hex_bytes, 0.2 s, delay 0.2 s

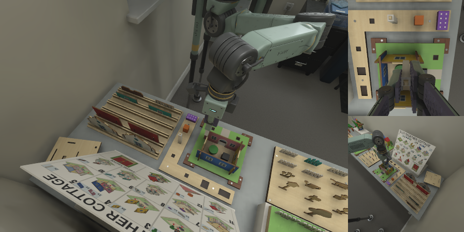R 110 459 277, -1 100 -1, 44 2 90, 11. Base. Camera 621, 0 83 55, 100 1 0

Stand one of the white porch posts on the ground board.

65A92D8F9800800800FFF800800800
